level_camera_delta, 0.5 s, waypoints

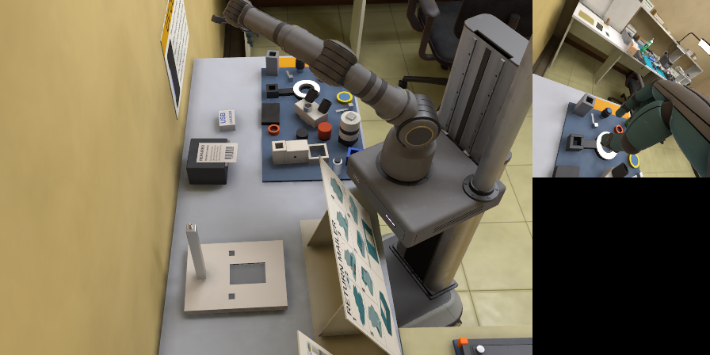R -58 950 1334, -2 99 15, 47 -12 88, 17, tips 13 18 105, 13 60 105, 6 37 63. Base. Camera 1225, -2 76 64, 100 3 0

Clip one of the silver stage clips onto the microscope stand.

R569645592510568522499t500501500i499500500m500500499 B500500500
